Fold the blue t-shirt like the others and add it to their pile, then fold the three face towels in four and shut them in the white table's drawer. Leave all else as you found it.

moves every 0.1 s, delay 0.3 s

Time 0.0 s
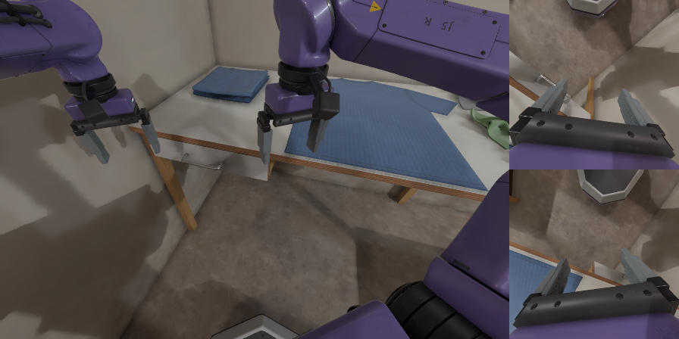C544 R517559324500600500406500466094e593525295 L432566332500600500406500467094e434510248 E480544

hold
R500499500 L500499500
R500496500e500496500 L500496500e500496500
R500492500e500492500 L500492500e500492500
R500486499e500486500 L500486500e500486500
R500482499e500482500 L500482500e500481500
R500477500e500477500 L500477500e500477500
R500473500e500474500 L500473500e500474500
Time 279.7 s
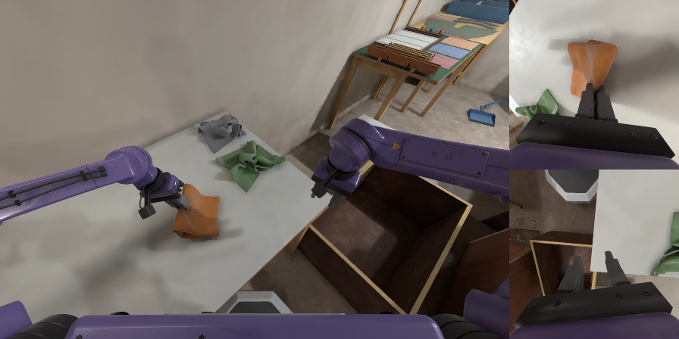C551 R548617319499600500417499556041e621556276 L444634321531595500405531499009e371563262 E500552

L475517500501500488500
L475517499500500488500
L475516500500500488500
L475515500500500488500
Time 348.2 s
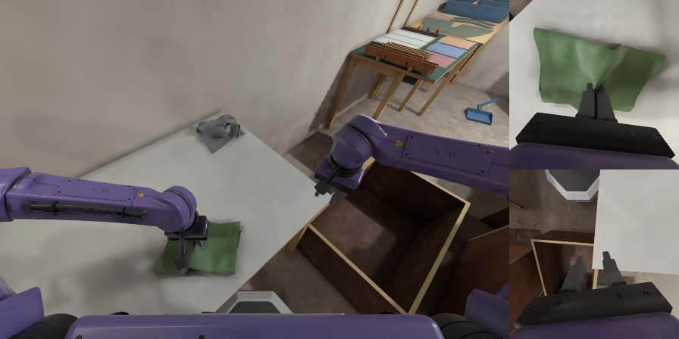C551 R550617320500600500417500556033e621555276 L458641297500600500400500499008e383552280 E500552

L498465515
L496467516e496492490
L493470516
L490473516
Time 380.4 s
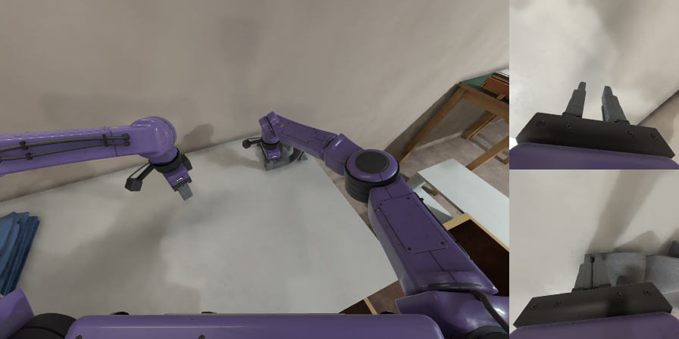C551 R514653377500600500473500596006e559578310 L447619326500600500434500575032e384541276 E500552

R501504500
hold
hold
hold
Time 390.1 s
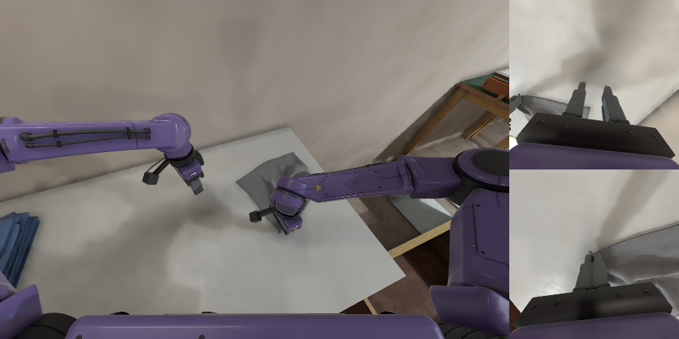C551 R521648309500600500455500589004e600566299 L456622332500600500434500575032e391539282 E500552

L536521526e537513528
L534522526e537515525
L533523526501500500500e536518523
L532524525
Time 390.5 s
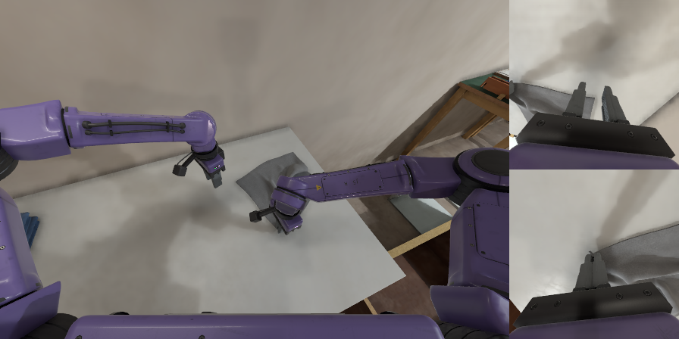C551 R521648309500600500455500589004e600565299 L468627341500600499434501575032e404541293 E500552

L530527524
L528530522
L523528519
L517523514
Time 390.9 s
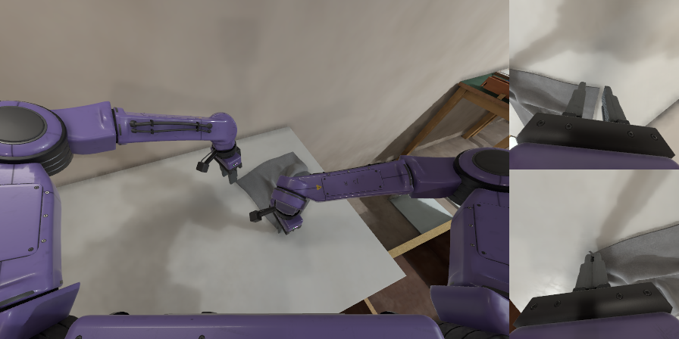C551 R521648309500600500455500589004e600565299 L479634350500600499434500575032e417546302 E500552

L510515509
hold
hold
hold
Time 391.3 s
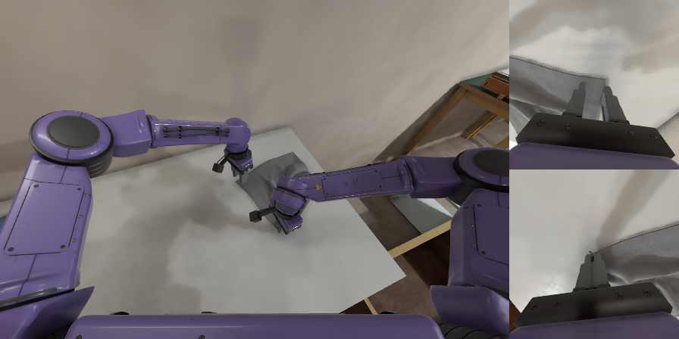C551 R521648309500600500455500589004e599565299 L487643355500600499434500575032e427553306 E500552

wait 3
L499500501
hold
hold
L500500500
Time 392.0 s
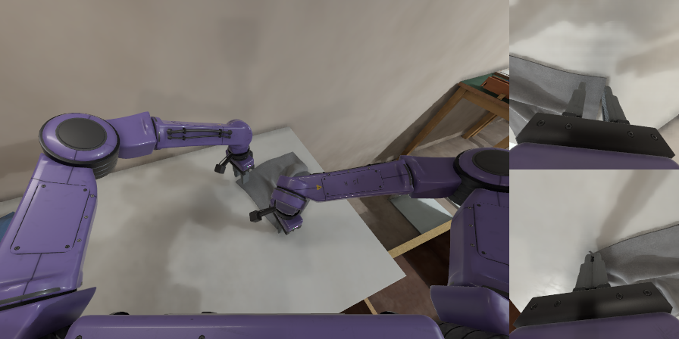C551 R521648309500600500455500589004e600565299 L487644356500600500434500575032e429555307 E500552

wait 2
L500502499
L500505499
L501509498
L501511498
L501513498e500509502
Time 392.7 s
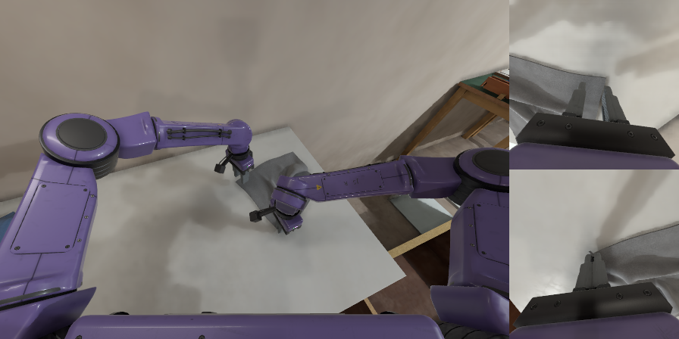C551 R521648309500600500455500589004e600565299 L487644357500600500434500575032e429555307 E500552

L501513498
L501511498
L500509498
hold
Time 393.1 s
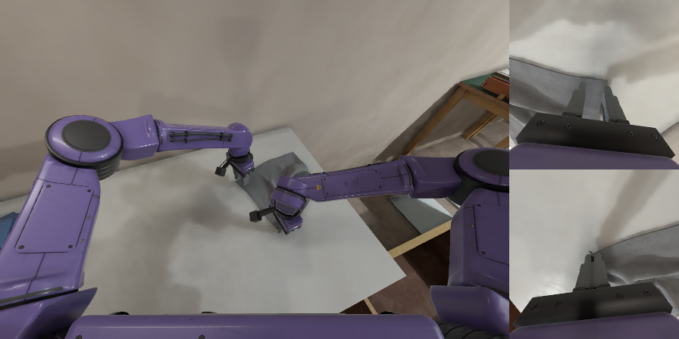C551 R521648309500600500455500589004e600565299 L487648356500600500434500575032e429556308 E500552

hold
hold
hold
L500501500
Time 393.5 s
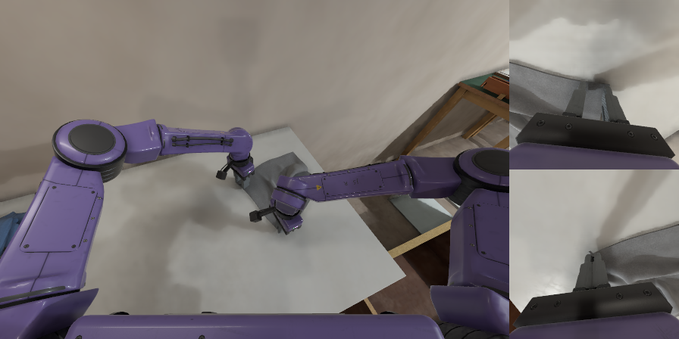C551 R521648309500600500455500589004e600565299 L487651355500600500434500575032e429558308 E500552

L500505500
L500507500
L500507500
L500505500
L500504499
L500505499
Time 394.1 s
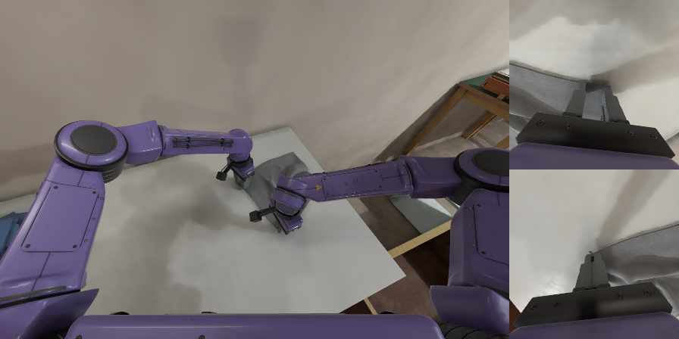C551 R521648309500600500455500589004e600565299 L487653355500600500434500575032e429559308 E500552

hold
L500503500
hold
L501503499499499500493
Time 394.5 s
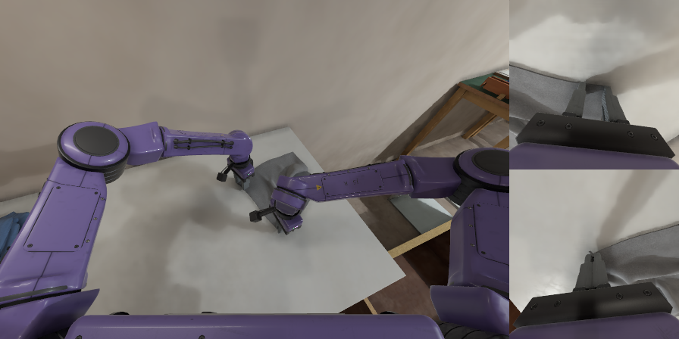C551 R521648309500600500455500589004e600565299 L487654356500600501434500575032e430560309 E500552

L501504498
L502504498499500500490
L502503497
L503503496
L503503496500500500490
L502504497500500500490
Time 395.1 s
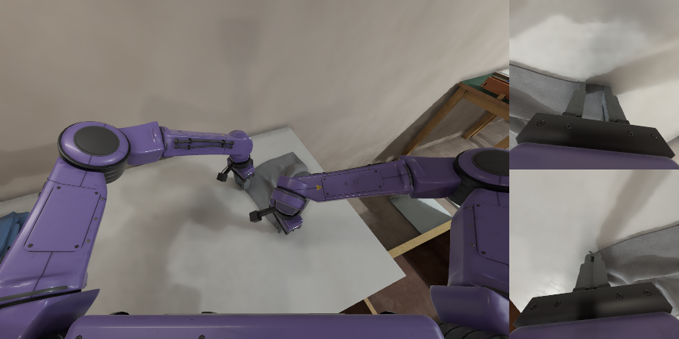C551 R521648309500600500455500589004e600565299 L488653356500600500434500575032e430560309 E500552

L502504497500500500493
L502503497499500500495
L502503497
L502503496
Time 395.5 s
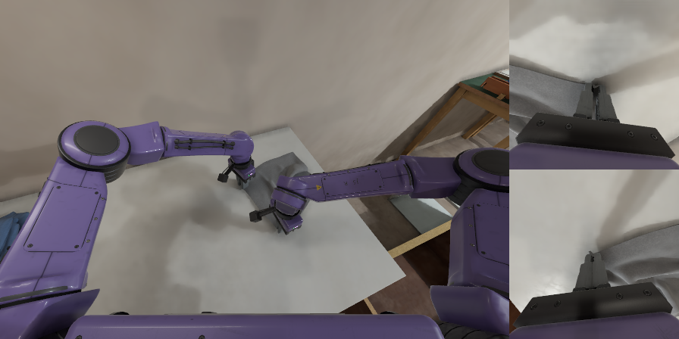C551 R521648309500600500455500589004e600565299 L488653355500600500434500575012e430559309 E500552

L502504496
L502503497
hold
L501504498
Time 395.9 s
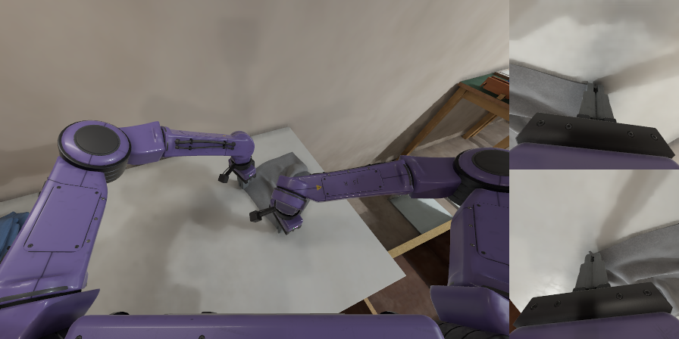C551 R521648309500600500455500589004e600565299 L489653354500600500434500575005e431559308 E500552

hold
L501503499
hold
hold
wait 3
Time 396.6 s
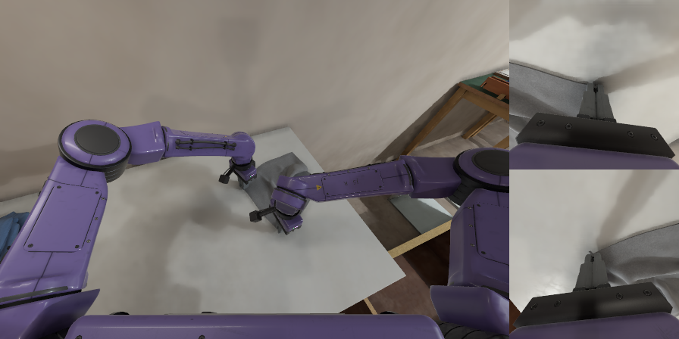C551 R521648309500600500455500589004e600565299 L489653354500600500434500575005e431559309 E500552

R500496500500497500500 L500496499500501500500
R500492500500495500500 L500488499500503500500
R499484501500491500500 L499475499500506500500
R498478501500489500500 L499464499500507500500
R497472501500488500500 L498458499e491480494
R498469501500488500500 L496456498e489479493
R498465502500490500500 L493457498499498500500
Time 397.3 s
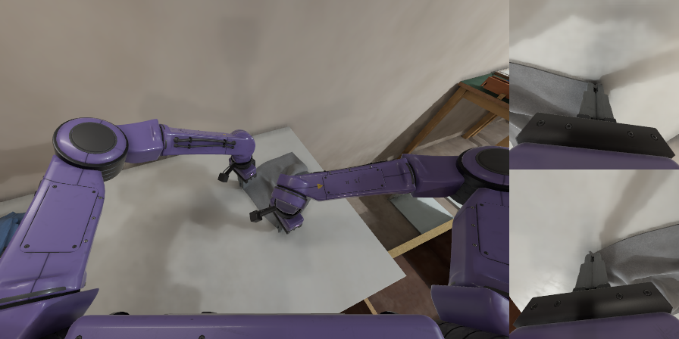C552 R521646309500600500451500587004e600564298 L489650353500600500436500577005e430557308 E500552

R497461503499491500500 L490456497499495500500
R496458504499491500500 L486457496499492500500
R496456505500491500500 L483458494500492500500
R496457505500491500500 L481460494500492500500e481478485
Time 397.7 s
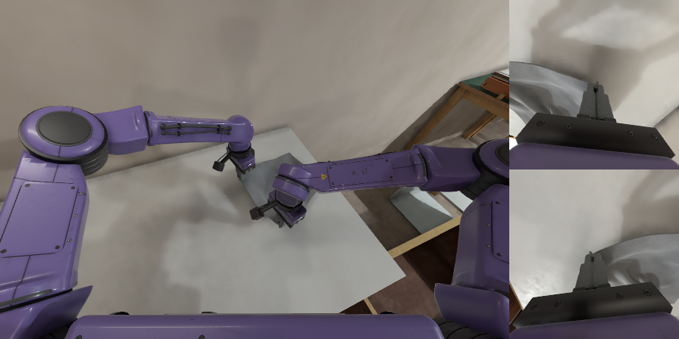C551 R520636310500600500440500580004e600558297 L488636353500600500439500579005e426549305 E500552

R495458505500491500500 L479461493500492500500e481479484
R494461505500491499500 L479462493500490500500e481481484
R492463506500489499500 L477464493499489501500e481481482
R490466507500488500500 L475466492499488501500
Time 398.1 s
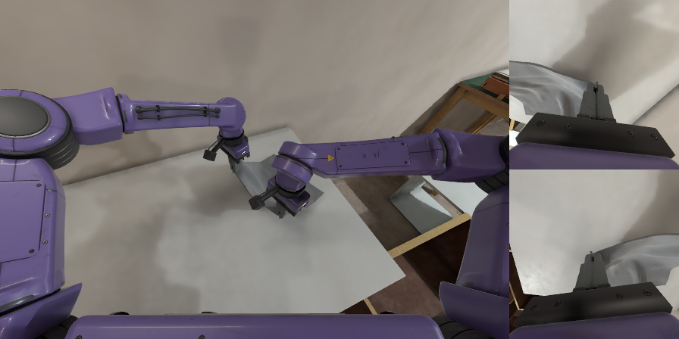C551 R519622311500600500432500574004e600551295 L483622351500600500432500574005e421541301 E500552

R488467508500487500500 L473467492499488500500
R486468508499487500500 L471468491500487500500
R483468508500487500500 L469468490500487500500
R482469509500487500500 L467469489500487500500
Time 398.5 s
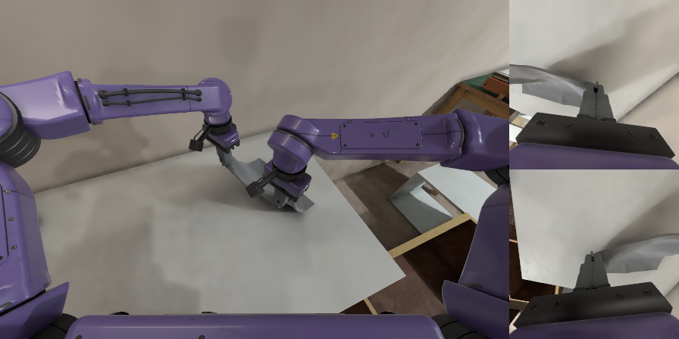C551 R517609313500600500424500565004e598545294 L476610349500600500424500565005e415534295 E500552

R481471509500487500500 L466470489499488500500e477489476
R480472510500487500500 L466472488499488500500e477492476
R480473510500487500500 L466473488499487501500e479493476
R479473511500486500500 L466474487500486501500
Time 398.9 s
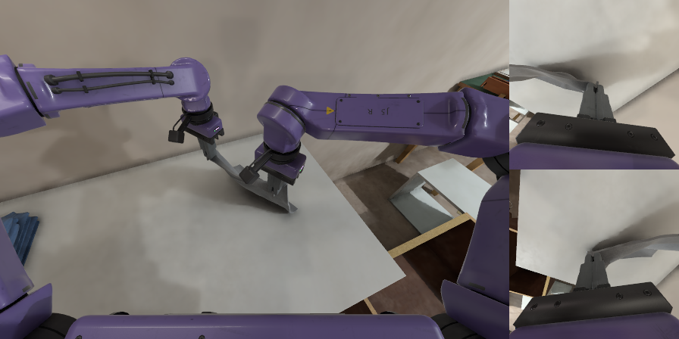C551 R512598316500600500416500554004e593540295 L466599346500600501416500554005e407529287 E500552

R479474512500485500500 L467474487500485501500
R477475512500484500500 L467474486500484501500
R476475513501484500500 L466475485499483500500
R475476514501484500500 L465476484499483500500
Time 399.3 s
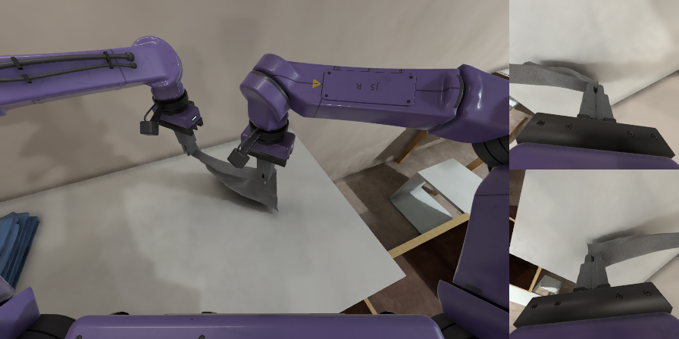C551 R505589319500600500409500541004e586535295 L455590342501600500409500541005e400526279 E500552

R473477514501483501500 L465477484499484500500e482499472
R472478515500483501500 L465478483499484501500e481503474
R471480515500484501500 L465480483499484501500e478510478
R475483513500486500500 L469483485499486501500e479513483
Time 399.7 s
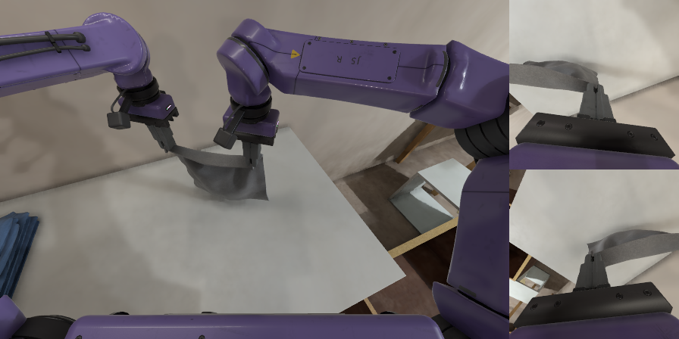C551 R497581324501600500403501524004e576531296 L444582337501600500403500523005e394524269 E500552

R480487510501489500500 L475487489500489500500e482515488
R488492506501493500500 L485492493e489510494
Le495505498
hold
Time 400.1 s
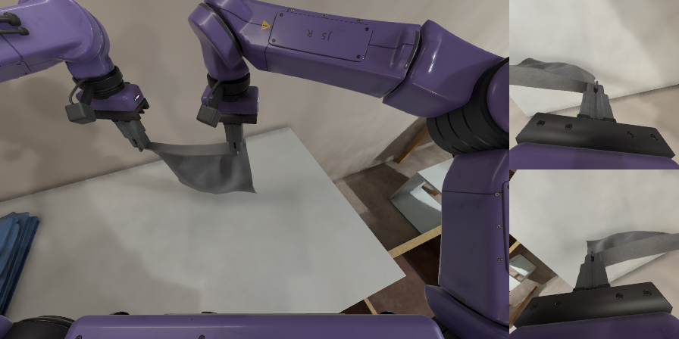C551 R488574328500600499400500506004e565529296 L432575331500600500400500506005e387526261 E500552

L501500500499499501500
hold
hold
hold
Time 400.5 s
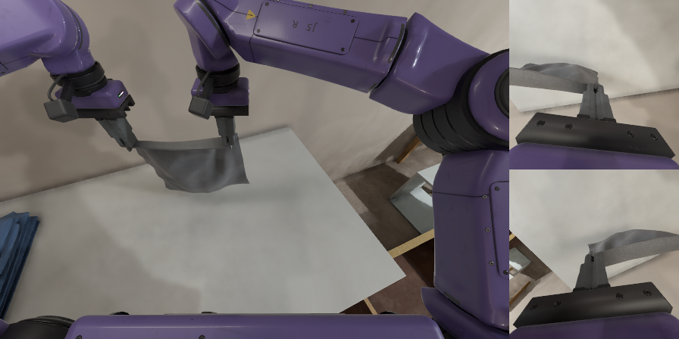C551 R485572330500600500400500500004e561528296 L429573330501600500400501500005e384529259 E500552

hold
hold
hold
hold
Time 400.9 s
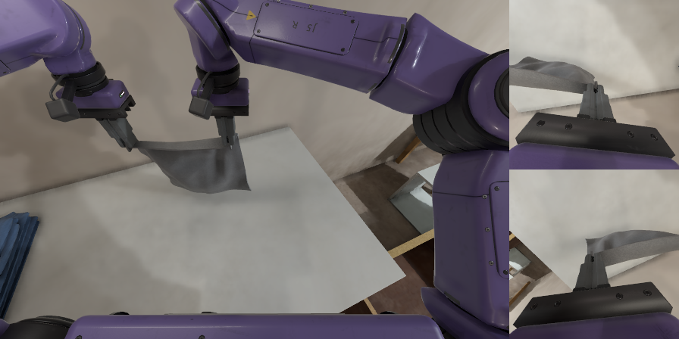C551 R485572330500600500400500500004e561528296 L429573329500600499400500500005e384528259 E500552

hold
hold
hold
hold
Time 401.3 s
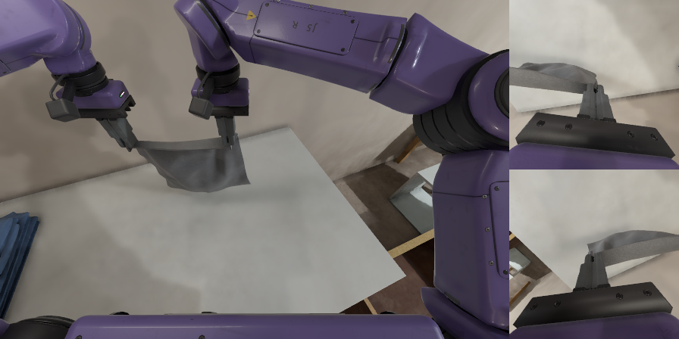C551 R485572330500600500400500500004e561528296 L429573330500600499400500500005e384528259 E500552

hold
hold
hold
hold
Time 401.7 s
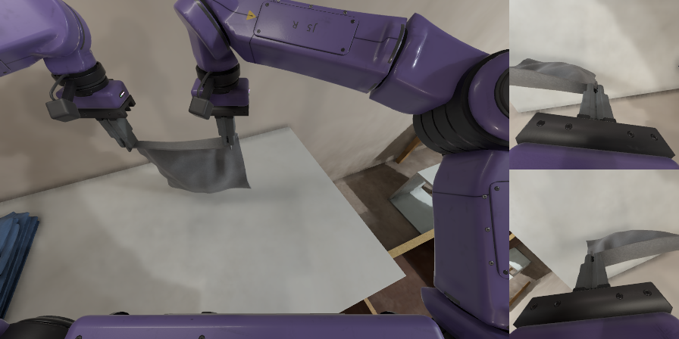C551 R485572330500600500400500500004e561528296 L429573330500600499400500500005e384528259 E500552

hold
hold
hold
hold
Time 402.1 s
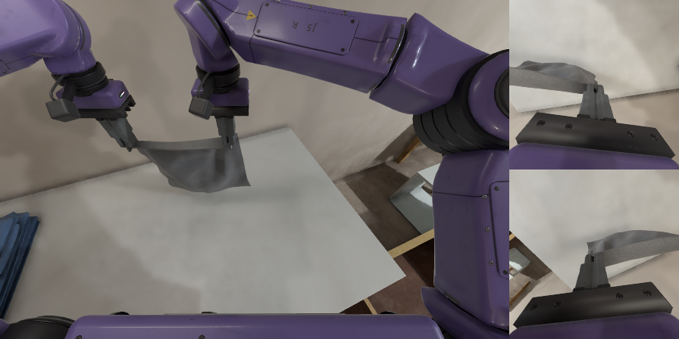C551 R485572330500600500400500500004e561528296 L429573330500600499400500500005e384528259 E500552

hold
hold
hold
hold
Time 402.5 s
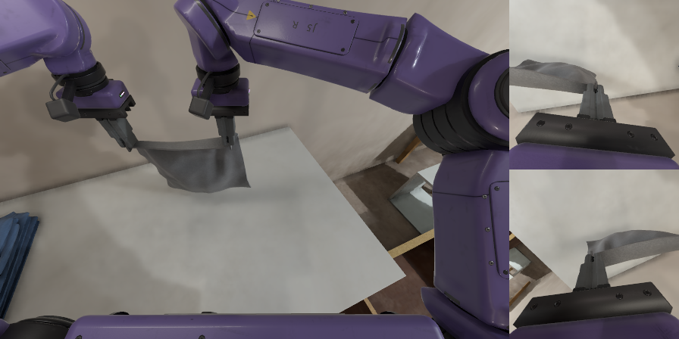C551 R485572330500600500400500500004e561528296 L429573330500600499400500500005e384528259 E500552

hold
hold
hold
hold
hold
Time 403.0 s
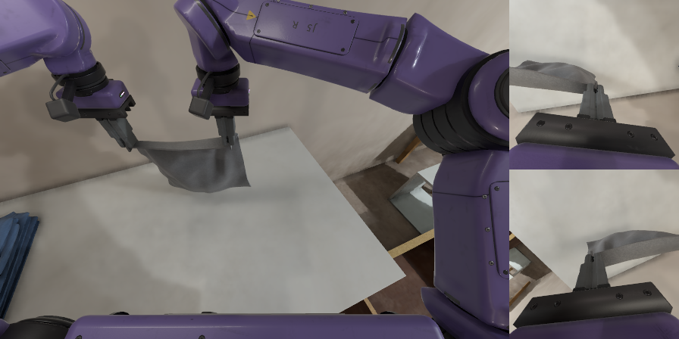C551 R485572330500600500400500500004e561528296 L429573330500600499400500500005e384528259 E500552

hold
hold
hold
hold
R500501493499499500500 L500500493e495506499
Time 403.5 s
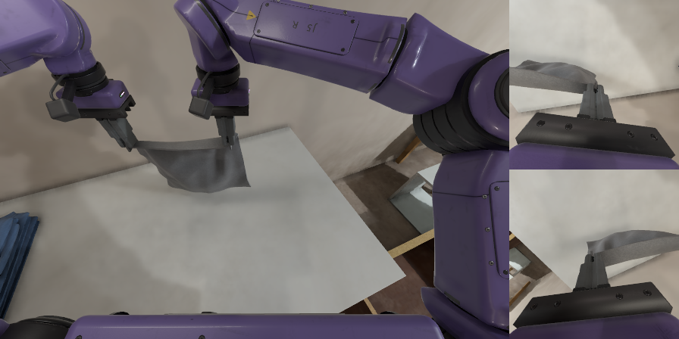C551 R485572330500600500400500500004e561528296 L429573330500600499400500500005e384528259 E500552

R500502486498499500500 L500501486499500500500e490512497
R500505475496500500500 L500504476497500500500e485517494
R500508468495500500500 L500507469496500500500e484520492
R500512466495500500500 L500510466495500500500e484521492
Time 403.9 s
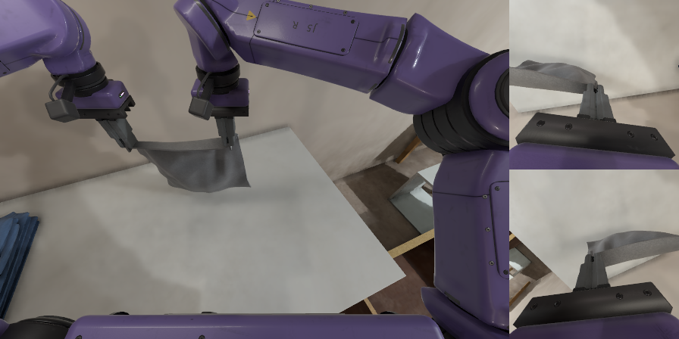C551 R485572329500600500400500500004e561528296 L429573329500600499400500499005e384529259 E500552

R500515467494499500500 L500513467494500500500e485522493
R500518470493499500500 L500516471493500500500e487522496
R500521474492499500500 L500519474492500500500e489520498
R500525478490500500500 L500524478490500500500e492517501
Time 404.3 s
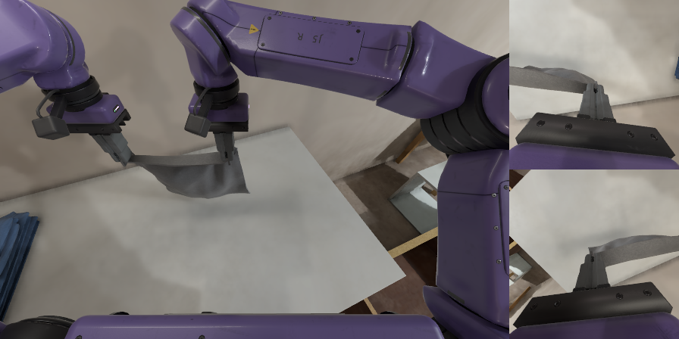C551 R485575319500600495400500500004e564529296 L429575319500600495400500500005e379535257 E500552

R500529481489500500500 L500528480489500500500
R501532482488500500500 L500532482488500500500
R501533482488500500500 L500533482488500500500
R501531480488499500500 L500532481487500500500
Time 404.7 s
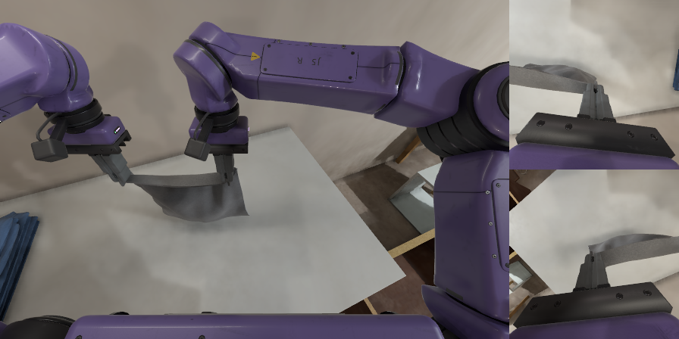C551 R485582311500599486400500500004e566532298 L429582310500599486400500500005e375542256 E500552

R500530479488499500500 L500530479488500500500
R500529477488499500500 L500528478488500500500
R500528476488500500500 L500528476488500500500
R500527476488500500500 L500527476488500500500
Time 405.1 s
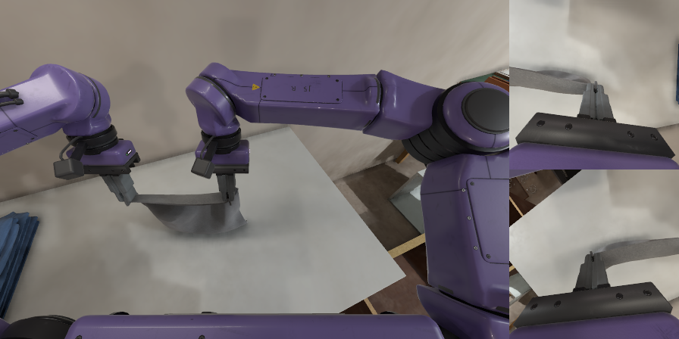C551 R485593304500596472400500500004e567540302 L428593304500596473400500500005e373545256 E500552

R500527476488500500500 L501527475488500500500e495515501
R500527475488500500500 L500526475489500500500e496513500
R500526474489500500500 L500526474489500500500e496514500
R500525473489500500500 L500525474489500500500e497509499
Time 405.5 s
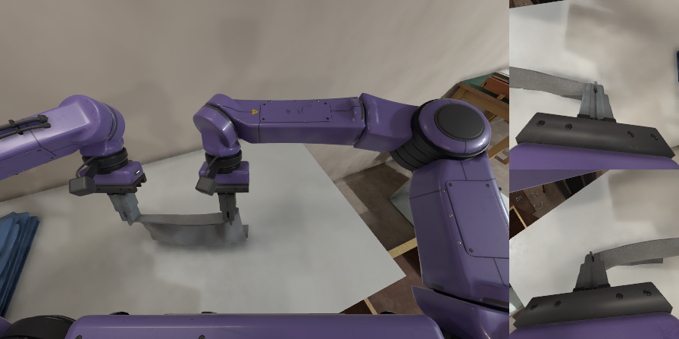C551 R485602297500591460400500500004e568547306 L428602297500592460400500500005e372548257 E500552

R501524474489500500500 L500524474489500500500
R501520477490500500500 L500520477490500500500
R500515482492499501500 L500515482493500500500
R500509489 L500509489496500500500
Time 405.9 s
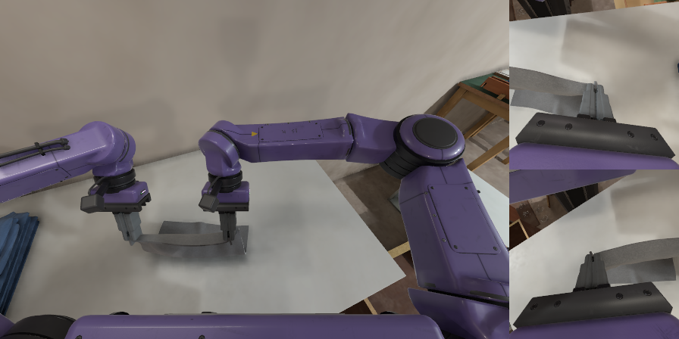C551 R485611288501586448400501500004e568555308 L429611288500586448400500500005e371553257 E500552

L500504494498500500500
R500501498500500500500
hold
hold
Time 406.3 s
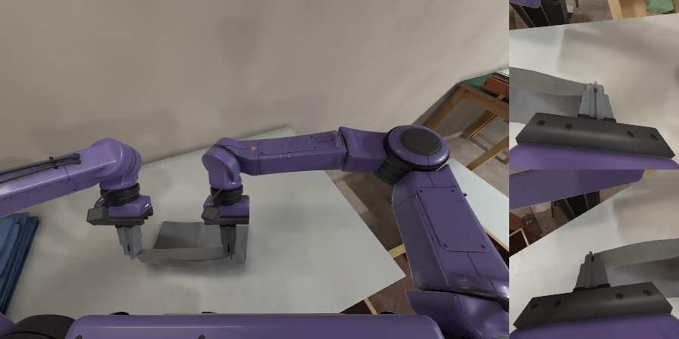C551 R485616282500581441400500499004e568562309 L428616282500581442400500500005e370555256 E500552

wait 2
R501502497499500500500 L500501498499500500500
R501504494498500500500 L500503496498500500500
R502507489496500500500 L500506493497500500500
R501508486496500500500 L500508491496500500500
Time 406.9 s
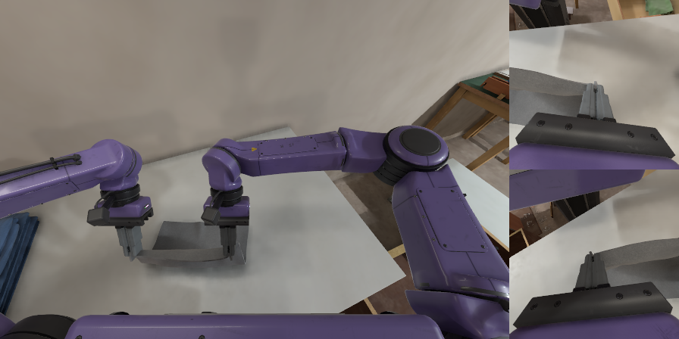C551 R485616282500581441400500500004e568562309 L428616282500581441400500500005e370555256 E500552

R501509483495500500500 L500510490495500500500
R501509482495500500500 L500510489495500500500
R502508484495500500500 L500509491495500500500
R502507488 L500506493
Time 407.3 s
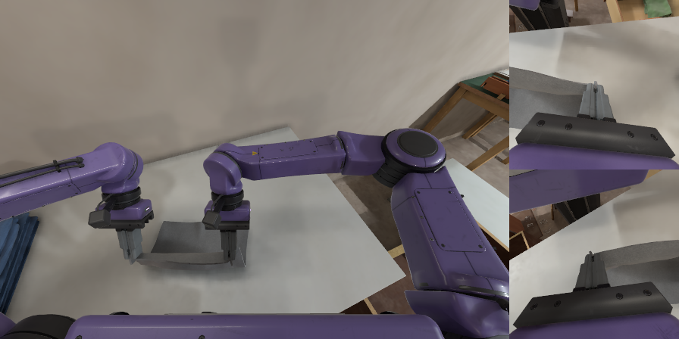C551 R485618279500579439400500500004e569564309 L428618280500579439400500500005e370556256 E500552

R501504493498499500500 L500504496498500500500
hold
hold
hold
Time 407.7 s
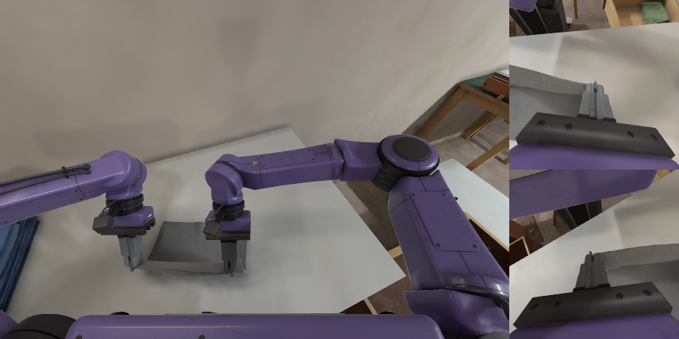C551 R486621274500576435400500500004e569568310 L428621277500576435400500500005e370557257 E500552

hold
R500503504499500500500 L501502504499500500500
R500506508498500500500 L501505508498500500500
R500511514497500500500 L500510514497500500500
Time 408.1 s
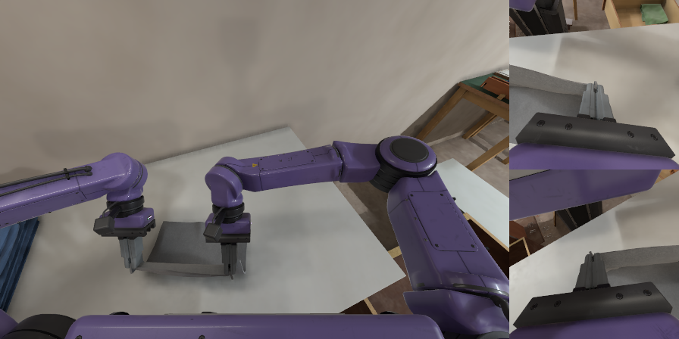C551 R486621273500575434400500500004e569568310 L428621277500575434400500500005e370557257 E500552

R501514518496500501500 L500514518496500500500
R501517521496500501500 L500517520496500500500
R501518521496500500500 L501518520496499500500
R500519520497500500500 L501519520497499500500e512501525
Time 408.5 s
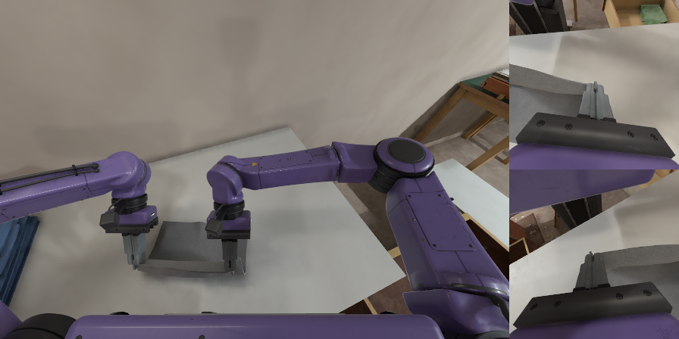C551 R486623276500574432400500500004e568570310 L428623280500574432400500500005e371555261 E500552

R500520519497500500500 L500520520497500500500e512505525
R500521519497500500500 L500521519497500500500
R500521519497500500500 L500521519497500500500
R500521519497500500500 L500521519497500500500
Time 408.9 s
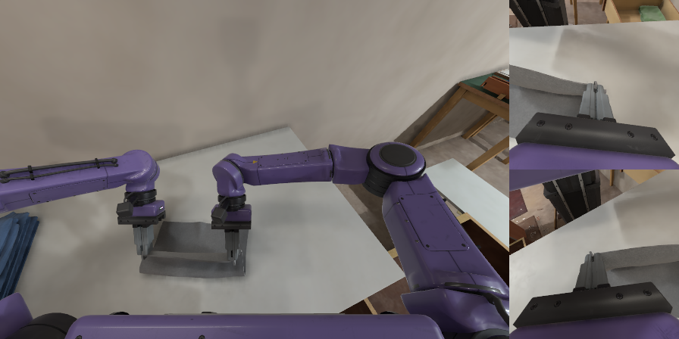C551 R486629283500570429400500500004e567573310 L428629286500570429400500500005e376554270 E500552

R500521519496499500500 L500521519497500500500
R500521519496499500500 L500520519497500500500
R501520520496500500500 L500520520497500500500
R501519519497500500500 L500519520497500500500
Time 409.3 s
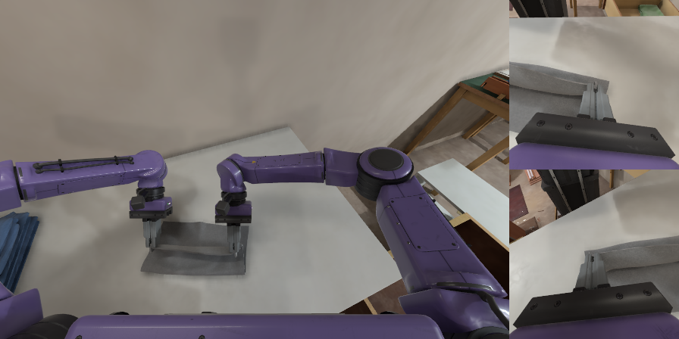C551 R486636289500567426400500500004e565576310 L428636293500567426400500500005e380556278 E500552

R501518520497500500500 L500519520497500500500
R500515517 L500516517e513514516
R500512514498500500500 L500512514498500500500
R500507508 L500507508
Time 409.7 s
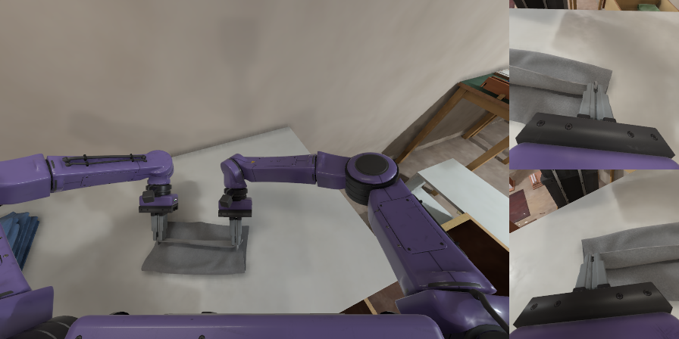C551 R486643296500564423400500500004e560580310 L428643299500564423400500500005e386559286 E500552

hold
hold
hold
hold
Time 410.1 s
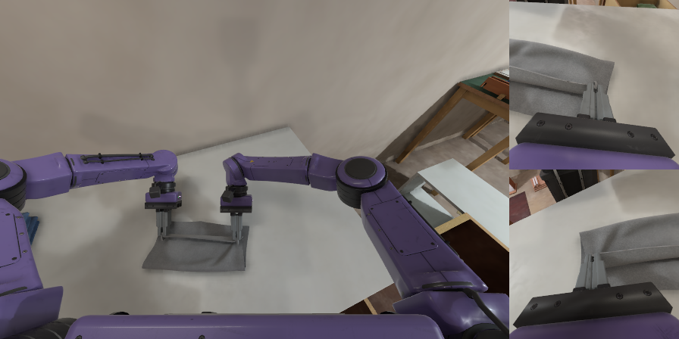C551 R486647300500562422400500500004e556582309 L428647304500562421400500500005e391563291 E500552

hold
R500500502 L500500503
L500500507
R500500503 L500500509
R500501503500500500510 L500500510500500500509
